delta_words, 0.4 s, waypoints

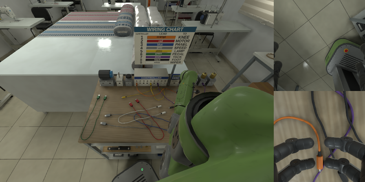R 349 678 465, 16 99 -3, -19 0 -98, 14, tips 18 -15 130, 18 15 131, -18 15 130, -18 -15 130. L -566 685 -96, 0 100 0, 61 0 79, 126, tips 18 74 147, 18 -74 147, -18 -74 147, -18 74 147. Base. Head -30 50. Camera 712, 0 76 65, 100 0 0

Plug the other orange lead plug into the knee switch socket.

R right 6 down 27 near 1 tipnear 1 tipright 4 close 9t500502499i500495498m500495498r500505498 L right 0 B500500500
